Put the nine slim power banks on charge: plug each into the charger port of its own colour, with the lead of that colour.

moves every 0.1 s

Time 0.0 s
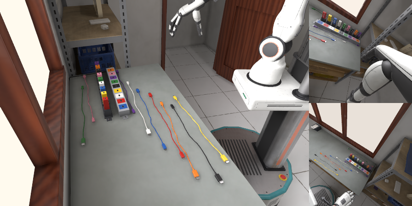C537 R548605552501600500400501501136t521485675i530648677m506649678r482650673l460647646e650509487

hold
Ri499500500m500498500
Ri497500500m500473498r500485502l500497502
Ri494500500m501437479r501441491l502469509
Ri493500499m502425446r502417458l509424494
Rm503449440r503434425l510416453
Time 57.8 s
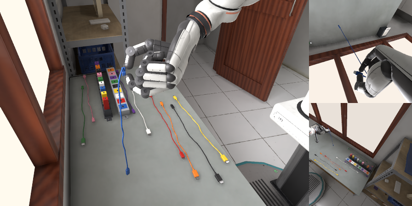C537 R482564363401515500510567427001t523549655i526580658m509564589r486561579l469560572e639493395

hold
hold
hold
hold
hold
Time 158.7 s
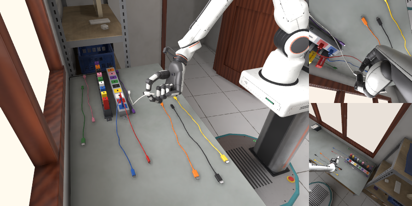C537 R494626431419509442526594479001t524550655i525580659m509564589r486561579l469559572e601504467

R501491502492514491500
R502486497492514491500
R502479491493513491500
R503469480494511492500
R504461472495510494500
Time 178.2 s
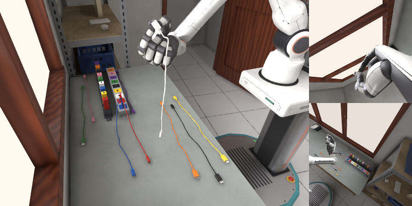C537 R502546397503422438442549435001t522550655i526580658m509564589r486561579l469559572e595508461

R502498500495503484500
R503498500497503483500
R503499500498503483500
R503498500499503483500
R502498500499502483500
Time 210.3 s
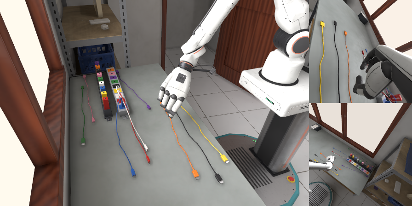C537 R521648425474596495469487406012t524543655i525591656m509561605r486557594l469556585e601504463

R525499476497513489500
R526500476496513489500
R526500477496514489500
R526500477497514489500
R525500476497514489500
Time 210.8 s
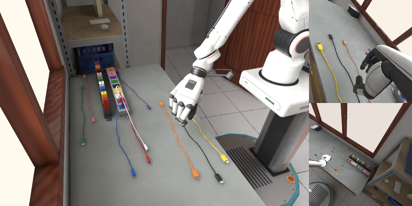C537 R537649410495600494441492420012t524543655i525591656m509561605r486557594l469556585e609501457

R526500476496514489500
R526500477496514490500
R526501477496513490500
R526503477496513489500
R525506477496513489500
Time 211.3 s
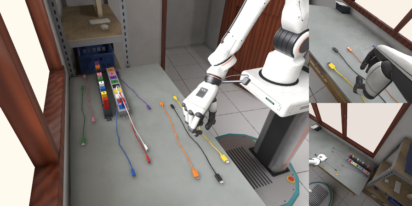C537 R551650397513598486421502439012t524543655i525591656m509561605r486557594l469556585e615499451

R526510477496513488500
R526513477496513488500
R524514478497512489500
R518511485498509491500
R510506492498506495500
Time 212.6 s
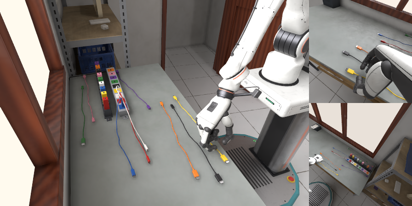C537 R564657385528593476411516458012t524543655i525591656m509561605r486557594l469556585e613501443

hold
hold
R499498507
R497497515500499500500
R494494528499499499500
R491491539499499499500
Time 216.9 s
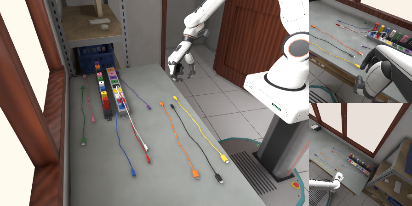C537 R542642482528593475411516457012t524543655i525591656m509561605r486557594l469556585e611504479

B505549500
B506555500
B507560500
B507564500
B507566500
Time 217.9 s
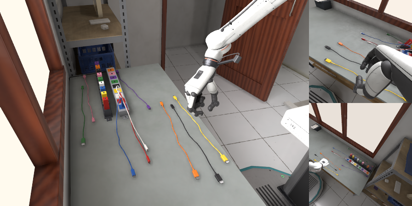C537 R556642414528593476411516457012t524543655i525591656m509561605r486557594l469556585e625505413

B506559500
B505554500
B505547500
B504539500
B503531500
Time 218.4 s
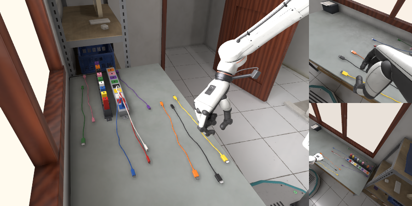C537 R562642388528593476411516457012t524543655i525591656m509561605r486557594l469556585e631504385

B502523500
B502515500
hold
hold
hold
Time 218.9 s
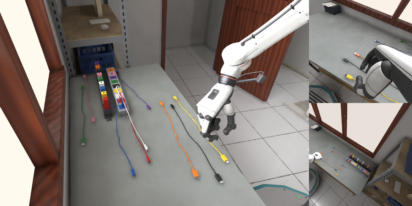C537 R563642383528593476411516457012t524543655i525591656m509561605r486557594l469556585e632504378

hold
hold
R501504500
R501510501
R502523501
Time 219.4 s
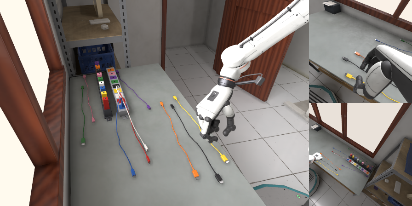C537 R563646384528593476411516457012t524543655i525591656m509561605r486557594l469556585e631505379

R502532502
R502527502
R501515501
R501506500
hold
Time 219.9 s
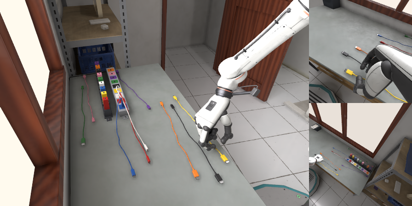C537 R563656384528593475411516457012t524543655i525591656m509561605r486557594l469556585e625511384

hold
hold
R504501492500501500500
R507504484
R510509478500501500500
R511513477
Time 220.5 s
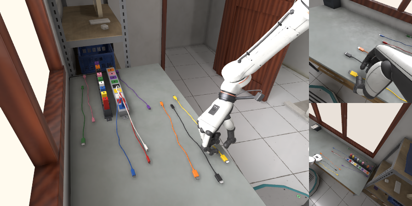C537 R566658379528593475410516458012t524543655i525591656m509561605r486557594l469556585e625510382

R508513484500501501500
R504510494
R501505499
R501502500
R500500500501500500500
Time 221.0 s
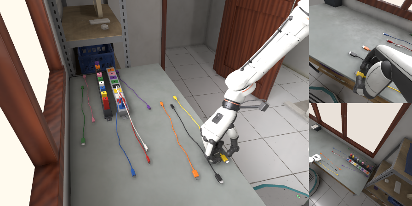C537 R568663375527593475410515459012t524543655i525591656m509561605r486557594l469556585e623511382

R501499500
hold
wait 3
R500500500
hold
R500501500
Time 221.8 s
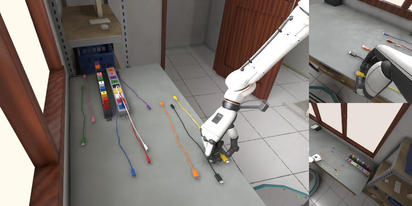C537 R567663375527593475410516459012t524543655i525591656m509561605r486557594l469556585e623511382

R500501500
R500501499
R500501499
R501502500
R501503500
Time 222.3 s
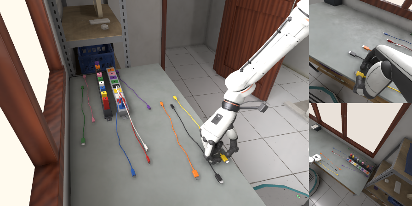C537 R567664375527593475410515459012t524543655i525590656m509561605r486557594l469556585e623511382

R501499500
hold
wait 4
R501499500
Rt500503500i500498500
Rt500505500i500495500
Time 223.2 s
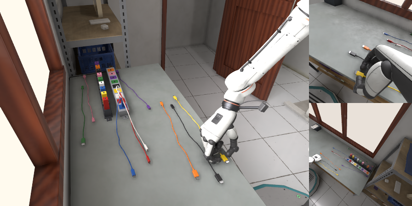C537 R567663375527593476410516459011t524543655i525590656m509561605r486557594l469556585e623511382

hold
Rt500503500i501495500
Rt500502500i501495500
Rt500502500i501495500
Rt500503500i500495500
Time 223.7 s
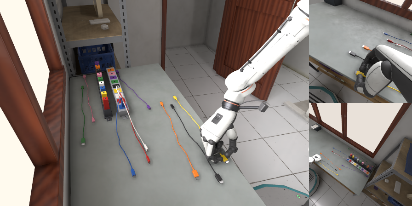C537 R567663375527593475410516459002t524548655i526583657m509561605r486557594l469556585e623511382

Rt500504500i500495500
Rt500499500i500499500
Rt501509495i502491495m500500498r500500498l501500498
Rt502518490i503483489m500500495r500500496l501501496
Rt504526486i505477485r500500496
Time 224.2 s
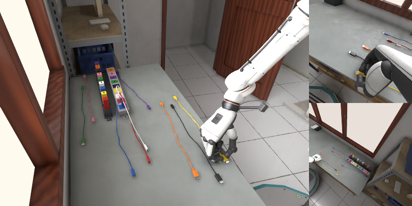C537 R567663375527593475410516459001t524549655i526580657m509561603r486557592l470556582e623511382

Rm500500495r500500496l501501496
R501497499t504527485i506476484m500500495r500500496l501501497
R501494499m500500496r500500496l501501497
R500490500m500500496r500501496l500501497
R500487500m500500496r500501496l500500497
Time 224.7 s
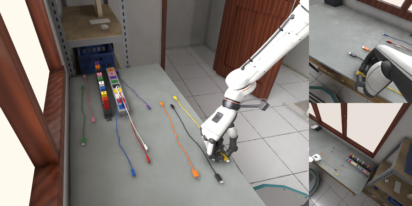C537 R567661375527593476410516459000t524549655i526580657m509562595r486557585l470558577e624510381

R501484500i505476485m500500496r499501496l500501497
R501482499m500501496r499501497l500501497
R501488499
R501495500m500502498r500502498l500501498
hold
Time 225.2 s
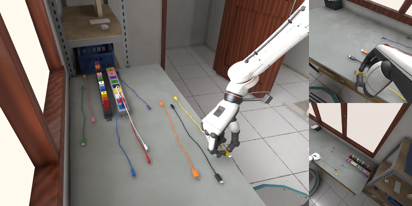C537 R567655375527593476410516459001t524549656i526580657m509563590r486559581l469559573e628506378

hold
Rr499502499
R500500500t503525486i504478486
R499499500499498501500t503522488i504480488
R497497502499494501500t502520489i503482489
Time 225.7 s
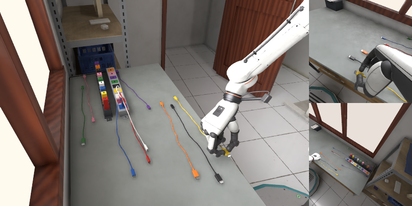C537 R567655375527593475410515458002t524549656i526580657m509564589r485561579l469560572e628507379

R493494504500489502500t502519490i503484490
R490492506500485503500t502518491i503485491
R489491507499483504500t503517492i503485492
R489491507499483504500
R489491506499483504500t502516492i501486492
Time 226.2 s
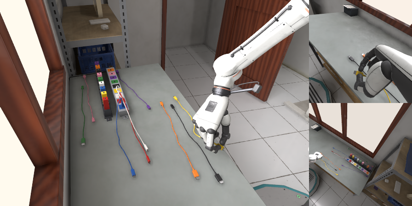C537 R561650379527595483426509433001t525550655i528580658m509564589r485561579l469560572e624510381

R490490506499483503500
R490491506499484503500t502515492
R489491507499484504500
R489491507499483504500
R490491506499483503500i503486492
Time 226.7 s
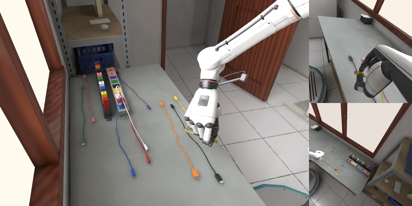C537 R555646383525596490451503413001t524549656i526580658m509564589r485561579l469560572e619515383

R490491506500483503500
R490491506500483503500
R490491506499483503500
R490491506499483503500
R489491506499484504500
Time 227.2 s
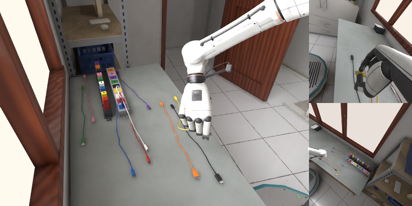C537 R548641387520598496482500402001t524550656i526580658m509564589r485561579l469560572e613520384

R490491506500483504500
R490491506500483503500
R491492505500485503500
R494494504499490502500
R498496502500494501500
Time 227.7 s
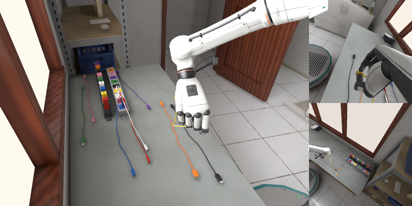C537 R543637391515599500508499400001t524550656i526580658m509564589r485561579l469560572e608525384

hold
R501499499500500500500
hold
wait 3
R502499500
hold
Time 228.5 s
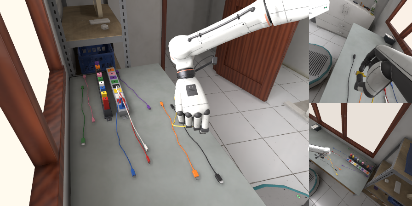C537 R543637391515599500509499400001t524550656i526580658m509564589r485561579l469560572e607526384

hold
hold
B500497500
B500489500
B500479500
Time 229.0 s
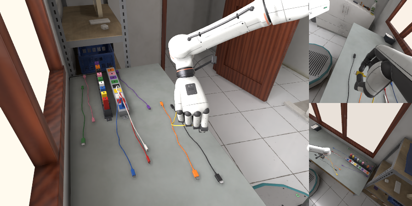C537 R542637393515599501509499400001t524550656i526580658m509564589r485561579l469560572e607526385

B500469500
B500461500
B499453500
B499446500
B500441500
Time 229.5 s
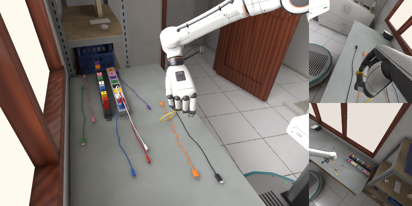C537 R535637417515599501509499400001t524550656i526580658m509564589r485561579l469560572e600526407

B500437500
B500433500
B499431500
B499432500
B499434500
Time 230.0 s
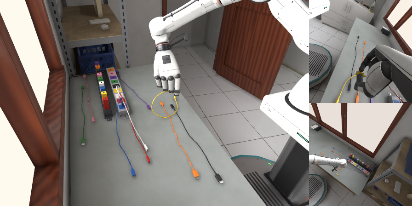C537 R525637449515599500509499400001t524550656i526580658m509564589r485561579l469560572e589526441

R502499499 B500437500
B500442500
B500447500
B499454500
B499462500
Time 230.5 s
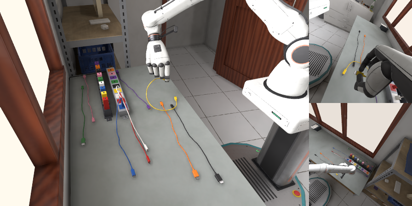C537 R515637480515599500509499400001t524550656i526580658m509564589r485561579l469560572e580526471

B500471500
B500480500
B500490500
hold
hold
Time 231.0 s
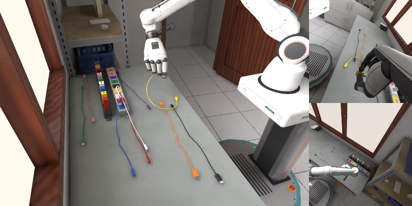C537 R513637486515599500509499400001t524550656i526580658m509564589r485561579l469560572e577526480

hold
hold
hold
hold
R501498498500499502500
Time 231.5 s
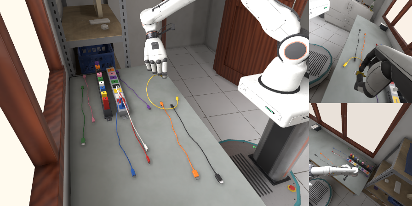C537 R513637487515599500509499400001t524550656i526580658m509564589r485561579l469560572e577526479

R500497498501497505500
R498496497501493509500
R496495495501491513500t503515492
R496495495502490515500
R496494495502489515500
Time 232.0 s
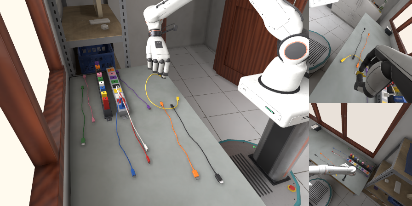C537 R510636485494600503523505403001t525550656i526580658m509564589r485561579l469560572e582519476

R496494495502489515500
R496495495502490515500
R496495496502490515500
R496495496502489515500
R496495496501489515500
